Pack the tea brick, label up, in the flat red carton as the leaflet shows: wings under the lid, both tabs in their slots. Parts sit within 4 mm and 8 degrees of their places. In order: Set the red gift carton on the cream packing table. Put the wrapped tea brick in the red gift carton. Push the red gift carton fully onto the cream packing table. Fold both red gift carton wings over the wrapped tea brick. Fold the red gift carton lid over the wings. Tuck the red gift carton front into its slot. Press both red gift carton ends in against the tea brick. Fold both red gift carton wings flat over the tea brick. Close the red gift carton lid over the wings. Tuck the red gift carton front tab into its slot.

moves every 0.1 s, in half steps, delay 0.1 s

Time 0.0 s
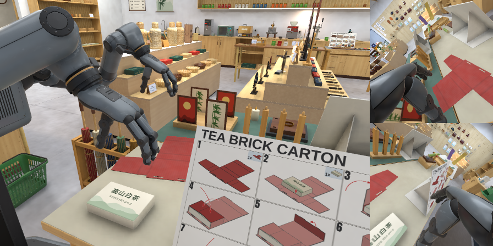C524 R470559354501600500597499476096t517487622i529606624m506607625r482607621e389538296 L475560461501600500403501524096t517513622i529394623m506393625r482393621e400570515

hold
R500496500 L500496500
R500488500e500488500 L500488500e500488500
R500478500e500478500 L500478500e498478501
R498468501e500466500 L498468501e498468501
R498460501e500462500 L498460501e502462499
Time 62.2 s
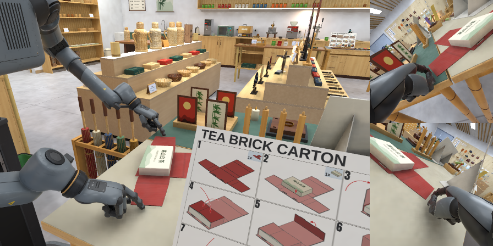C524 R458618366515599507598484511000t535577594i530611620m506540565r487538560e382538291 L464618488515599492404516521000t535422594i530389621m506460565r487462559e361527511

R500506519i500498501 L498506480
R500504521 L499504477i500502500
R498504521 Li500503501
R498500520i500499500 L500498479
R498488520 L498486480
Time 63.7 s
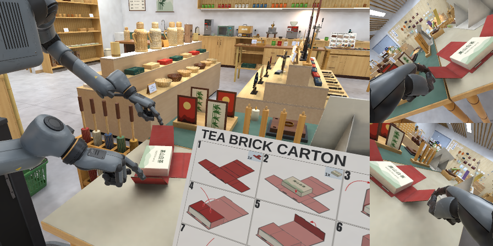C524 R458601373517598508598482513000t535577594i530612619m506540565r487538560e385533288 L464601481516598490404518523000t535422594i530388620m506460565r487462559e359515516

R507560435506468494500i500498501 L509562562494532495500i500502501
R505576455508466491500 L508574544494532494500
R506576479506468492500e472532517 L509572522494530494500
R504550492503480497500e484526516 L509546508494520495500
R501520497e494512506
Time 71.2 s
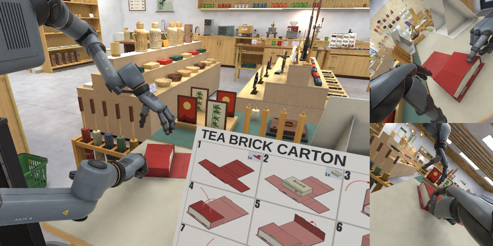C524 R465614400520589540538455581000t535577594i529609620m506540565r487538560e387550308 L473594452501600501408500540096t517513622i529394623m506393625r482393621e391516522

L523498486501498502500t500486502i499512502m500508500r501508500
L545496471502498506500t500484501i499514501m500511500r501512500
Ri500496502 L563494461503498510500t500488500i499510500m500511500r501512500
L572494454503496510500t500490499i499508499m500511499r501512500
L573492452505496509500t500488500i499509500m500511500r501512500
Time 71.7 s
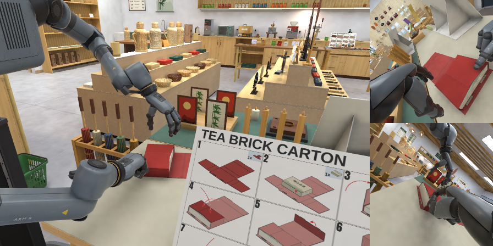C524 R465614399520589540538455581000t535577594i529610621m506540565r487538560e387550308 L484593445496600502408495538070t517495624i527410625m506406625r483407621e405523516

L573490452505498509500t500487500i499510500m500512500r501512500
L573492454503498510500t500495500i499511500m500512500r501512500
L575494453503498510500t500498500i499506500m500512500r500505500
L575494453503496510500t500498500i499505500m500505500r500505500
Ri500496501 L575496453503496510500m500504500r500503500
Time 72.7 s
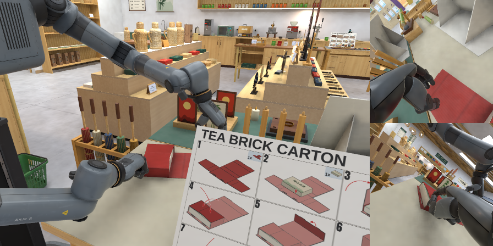C524 R465614399520589540538455581000t535577594i530610620m506540565r487538560e387550308 L522592421478597508409476533034t517478623i526429625m506428624r485426621e442532484

L557554482
Ri500495502 L542554493
L529544499
L513526502
hold
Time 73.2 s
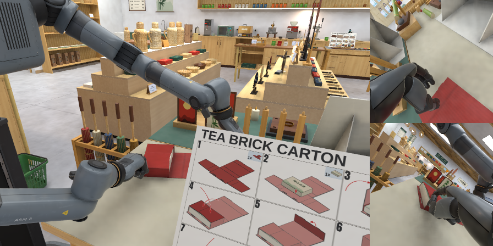C524 R465614399520589540538455581000t535577594i530610620m506540565r487538560e387550308 L536604417475596509409474532036t517479623i526427625m506427624r485426621e450532465

L501502502
hold
Ri500495502
hold
L501500502501500502500
L500510500
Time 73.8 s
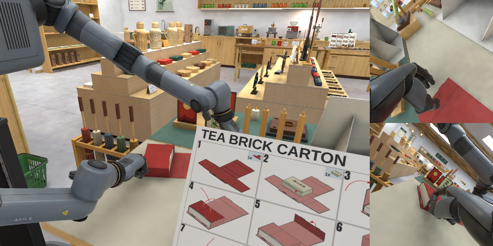C524 R465614399520589540538455581000t535577594i530610621m506540565r487538560e387550308 L536605417476597509409474532036t517479623i526427625m506427624r485426621e450532465

L499528498501498502500
L499536498
L497532499
L492522502
L486510502
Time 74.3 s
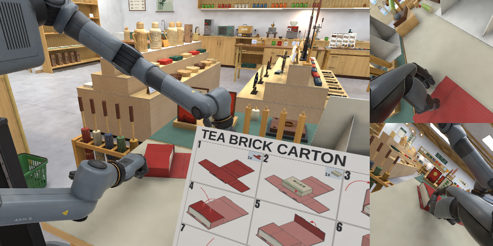C524 R465614399520589540538455581000t535577594i530610621m506540565r487538560e387550308 L536611417475596509409473531036t517479623i526427624m506427624r485426621e450534462

L480506502
L482506502e495502518
Ri500495502 L488506502
L492504502
L492496502
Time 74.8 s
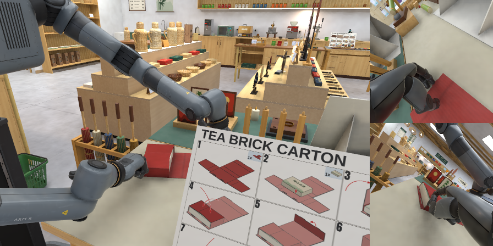C524 R465614399520589540538455581000t535577594i530610621m506540565r487538560e387550308 L533611417476597508408474531037t517479623i526425625m506427624r485426621e448535466

L494486500i500503500
L496476499
L494466500i499506499
L490456501i499507499
L484446501i499508499
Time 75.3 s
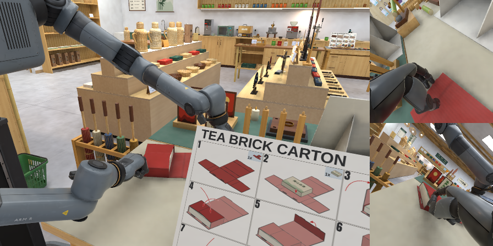C524 R465614399520589540538455581000t535577594i530610621m506540565r487538560e387550308 L532605417475596509408474531038t517479623i526423625m506427624r485426621e448533470

L475438501
L465436503i499509499
L455438504i499510499
L449444505i499511498
L447454506i499512498
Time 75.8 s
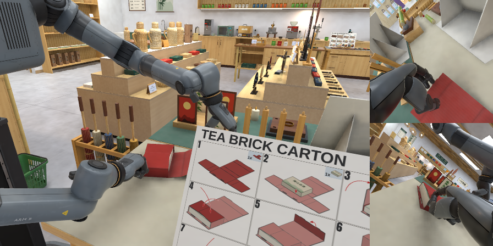C524 R465614399520589540538455581000t535577594i530610621m506540565r487538560e387550308 L524588417476597508408475531038t517479623i526424625m506427624r485426621e444531482

L447464506e487488538
L478478505501498504500
L529494506501492504500
L568514502501488504500i500498501
L577544499501486502500i501494501
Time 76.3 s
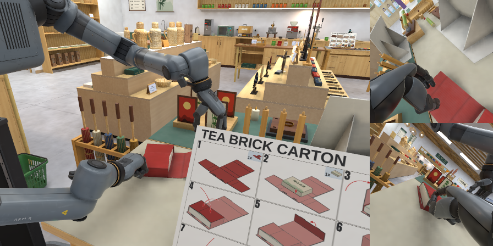C524 R464613400520589540538455581000t535577594i529610621m506540565r487538560e387550308 L522581419475596507407473527032t517479623i525434623m506427624r485426621e446529482

L567570500500486500500i501493501
L547586502501486497500
L526592504501488497500
L510600505499488498500
L504576505499490498500
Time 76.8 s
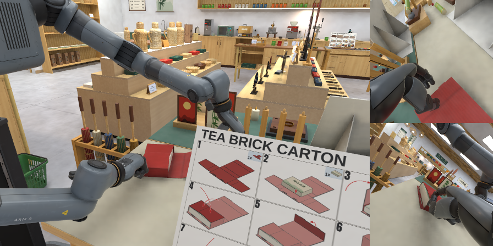C524 R465614400520589540538455581000t535577594i529610621m506540565r487538560e387550308 L535602419472596504405472515036t517479623i526427625m506427624r485426621e449533466

L499538503501494497500
hold
hold
Ri500495501
L492502502500498500500t500496500i500505500m500504500r500505500
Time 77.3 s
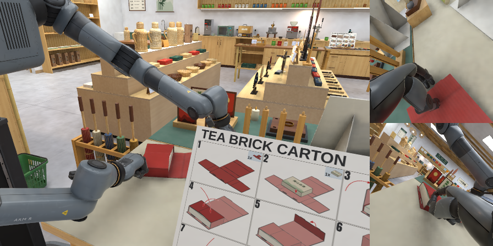C524 R465614400520589540538455581000t535577594i529610621m506540565r487538560e387550308 L535609419473596504404473511036t517479623i526427625m506427624r485426621e448535465

L477502505497492499500
L468488506497490499500t500496500i500505500m500504500r500505500
L472466505t500497500i500505500m500504500r500505500
Ri500495502 L475448501t500497500i500505500m500504500r500505500e492490542
Ri500494502 L469442501i500505500m500504500r500505500e491488545
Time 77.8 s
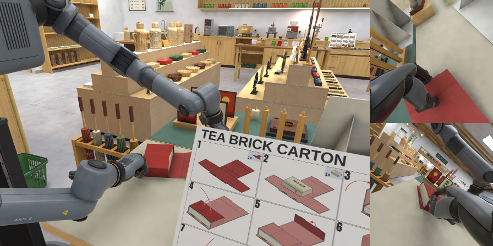C524 R465614400520589540538455581000t535577594i529609620m506540565r487538560e387550308 L529604420474597501404474507025t517474623i525434625m506432624r486434621e444536474

L457446503t500497500i500505500m500504500r500505500e483492545
Ri500495502 L451456505t499497500i500499500m500504500r500505500e478496543
Ri500495502 L447466504t499497500m500504500r500505500e477498539
L449478504t500497500m500504500r500503500e477500534
L454488502500500500500t500496500m500504500r500500499
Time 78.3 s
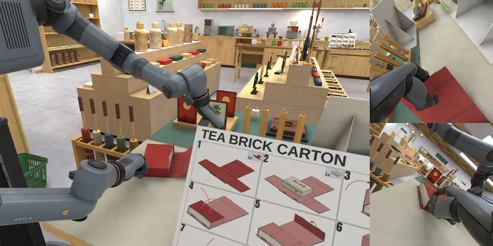C524 R465614400520589540538455581000t535577594i529609621m506540565r487538560e387550308 L516592421474597501404474507017t517470623i525435625m506439624r486440621e438535486

Ri500496502 L459494502499500498500t500496500m500504500
L465498503501500496500t500496500m500504500r500499500
L473502502500500494500t500496500m500499500
L484504501498500494500t500496500m500499500
L492502500499500496500t500497500
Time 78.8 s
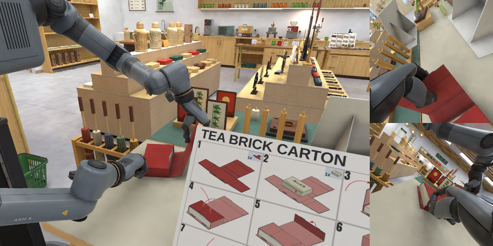C524 R465614399520589540538455581000t535577594i530610621m506540565r487538560e387550308 L506591421479598501403479507010t517464623i525435625m506441625r486439621e432536492

L498502501501500497500t500497500
L500500500t500497500
Lt500497500
Ri500496501 Lt500497500
L496496501499500496500t500499499i500502499m500502499r500501500
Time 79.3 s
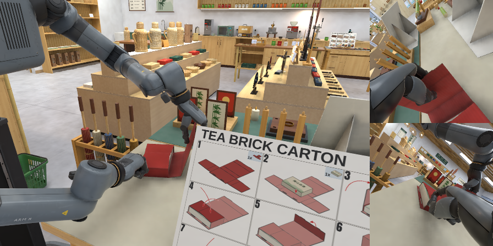C524 R465614399520589540538455581000t535577594i530610621m506540565r487538560e387550308 L506591422480598501402480507006t517460623i525435625m506440625r486439621e432536492

L488486502499500490500t501495498i500505499m500503499r500502499
L479476500498500486500t501490496i499507498m500505498r500503499
L471470501497500484500t501489496i499507498m500505498
L461472504498500482500m500505498
L451476503499500477500
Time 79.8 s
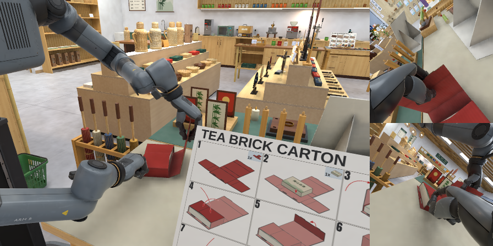C524 R465614400520589540538455581000t535577594i530610620m506540565r487538560e387550308 L501585422492600500401492507000t517456622i525441623m506441625r486440621e425536498

L442478503499500471500m500506498
L436484503498498467500r500502499
L449492504498500473500t502490496e449500524
L477496501498500488500e479496513
L497498499
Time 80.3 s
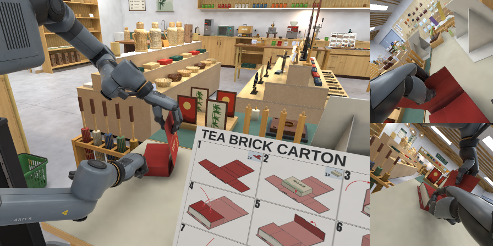C524 R464613400520589540538455581000t535577594i530610620m506540565r487538560e387550308 L487582423517599499402517507000t517456622i525441623m506441625r486441621e411537505

hold
hold
Ri500495502
hold
L492504500499500496500t501495498i500502500m500503499r500501500
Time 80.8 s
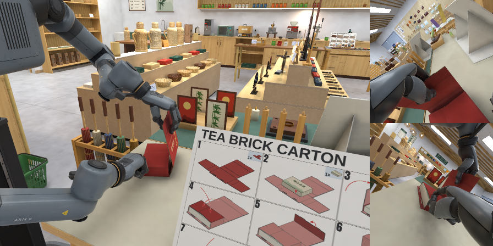C524 R465613400520589540538455581000t535577594i530610620m506540565r487538560e387550308 L487582423517599498402517507000t517456622i525441623m506441625r486441621e412537505

L478510503500502492500t499500500i500501500m500501500r500500501
L468510506500502492500t500501500i500499500m500499500r500499500
L464510505500500494500t500501500i500498500m500498500r500498499
L466512505t500502500i500497500m500498500r500497499
L471514503t500503500i500497500m500498500r500497500
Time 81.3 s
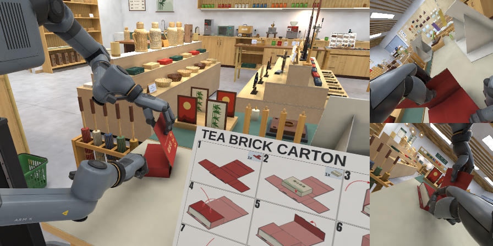C524 R465614399520589540538455581000t535577594i530610621m506540565r487538560e387550308 L481584424523597498403523508003t517458622i525439624m506439626r486439620e404537508

Ri500495502 L473514502t500513501i501491501m500492499r499492501
L473516502t500519501i501485501m500488498r499489501
Ri500494502 L475516501t500522501i502481501m500481498r499485500
L477516501t500521500i502480500m500478497r498483500e489498506
R500500500 L478518503t500520500i502481500m500478498r499484500
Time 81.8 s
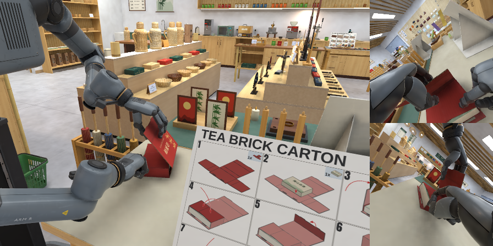C524 R465614399520589540538455581000t535577594i530610621m506540565r487538560e387550308 L473588424523597498403523508043t517479624i527420625m506421624r485424621e400537509

R500492500 L480518502t500520500i502482500m500485500r498477499
R497486497 L482516502499500503500t500514500i501491500m500493502r498481499
R493484492502502499500i500497501 L484516501499500504500i500496500r499485498
R492488482504502499500i500499500 L485514500502500506500i500501500m500501501r500499500
R492494469504498499500 L485512500500500508500t500501500m500502501r501506501
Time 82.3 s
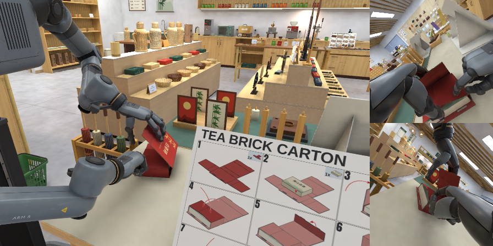C524 R464611399521589540539455580000t535577594i529606622m506540565r487538560e386549305 L469592425521598498403521508085t517502624i528400625m506402624r482396620e397537509

R496496461503496497500i500503499 L487510500501500510500i500502500r501508501
R498496459502496499500i500504499 L490506501501500510500m500503501
R495494466500496500500i500504499 L492504500501500510500
R493494473499498496500 L494502500500500513500i500501500m500503500
R490492480498500494500 L494502500500500513500
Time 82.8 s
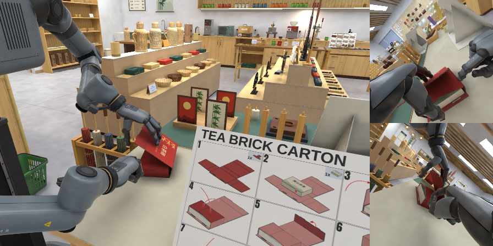C524 R462609388521588542536453581000t535577594i529609621m506540565r487538560e380547300 L465594425512599499401512508085t517503624i528402625m506402625r483403621e398537509

R488490487498500494500 L492504500501500510500m500503500
R486488494496500495500 L490508501501500510500
R483484499492502494500 L486516502501500510500
R480482509488502495500 L488524502500500508500i500501500m500502500
R476482518486500494500 L490528501500500506500e501502497
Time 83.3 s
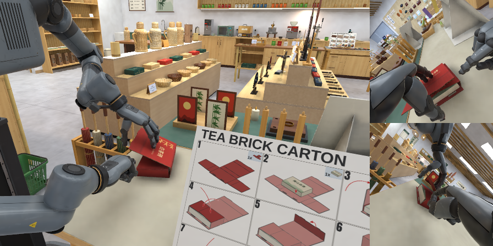C524 R459606386526589538534455583000t535577594i530610621m506540565r487538560e378543295 L462597425502600499400502508084t517503624i528402625m506404625r483403621e398537509

R480488536484500495500 L492524500500500506500i500501500e506500498
R488498561486502494500 L494516500501500510500
R495510564489502491500 L496506501502500514500
R498522553489502491500 L496498501501500516500
R498526534491502490500 L498486501500500515500m500500499
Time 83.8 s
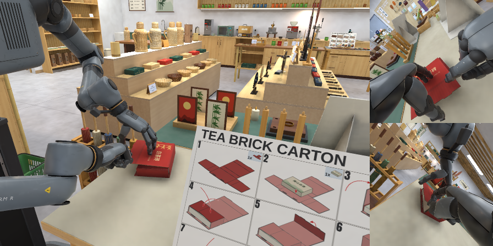C524 R455606399533591526532464587000t535577594i530610621m506540565r487538560e399533295 L460601425493600500401493507083t517503624i528404625m506404625r483403621e400537508

R497520516490502488500e544484520 L502472499500500508500
R495512504491502486500e531484511 L522470495502500506500m500499500
R496504499493500483500 L552480492500500508500
R497502499493500485500 L574494489501500510500
R500500500494502487500 L582502487501500510500
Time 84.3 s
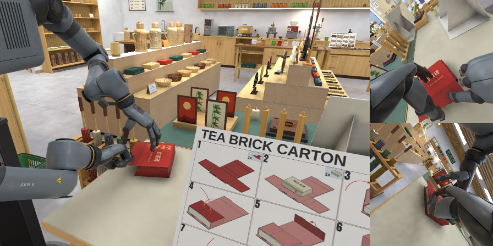C524 R455609402545587518529467590000t535577594i530611621m506540565r487538560e405531298 L467596424483599501402483507083t517503624i528404625m506404624r483403621e409538505

R500500500495502491500 L580510487502500512500
Ri500499500 L576518489501500510500
L555528489500500508500e541506470
L523538495
L502534499
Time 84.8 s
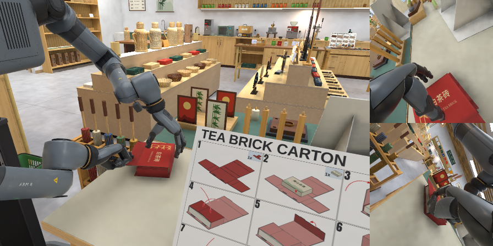C524 R455609402550585515529467590000t535577594i530611620m506540565r487538560e406531299 L485601421474596502404473507083t517503624i528404625m506404624r483403621e421540496

L496518501
hold
Ri500498501
hold
R499504504 L498502501
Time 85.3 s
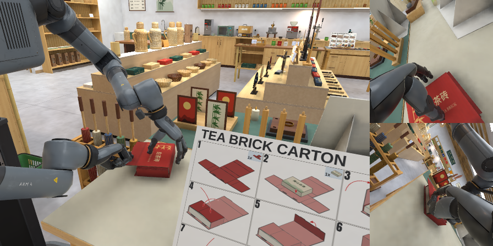C524 R455609402550585515529467590000t535577594i530610620m506540565r487538560e406531299 L485605421474597502404474507083t517503624i528404625m506404624r483403621e421541496

R497508511 L492504500
R497516516 L488504502500502500500
R496528514 L488502502
R497536511500500500500e494524521 L490500501
R499542511i500501500e496524522 L494500500
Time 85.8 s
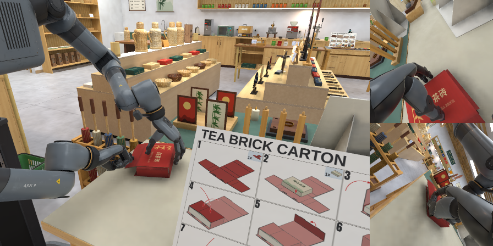C524 R455613405550585516529467590000t535577594i529609621m506540565r487538560e405536303 L482605421474597502404474508083t517503624i528404625m506404624r483403621e419541497

R504532507 L496502501
R511514503i500499500
R515498500
R514490498i500498500
R514488498
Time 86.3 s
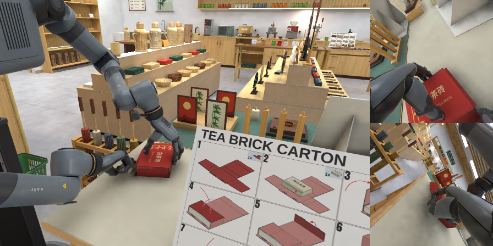C524 R456617406550585516528467590000t535577594i530611620m506540565r487538560e405538305 L482605422474597502404474508084t517503624i528403625m506403624r483403621e419541497

R516488497i500498501
R516490497i500497501
R518494496
R516502497i500498501 L500502500i500502500
R510510497i500498501 L497508499
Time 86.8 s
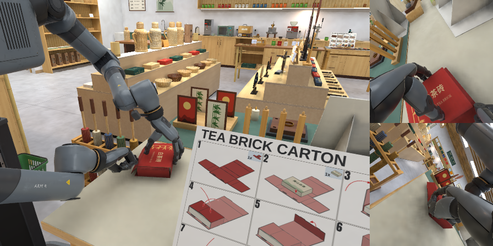C524 R459614406549585516527467590000t535577594i529609620m506540565r487538560e407536304 L482605422474597502404474508085t517503624i528401624m506402624r483403621e419541497

R505514496 L496512499
R504518499i500499501 L496514499i500503501
R508518500i500498501 L496514499i500504501m500503501
R514512498 L496514501
R510504497 L496512501r500501500
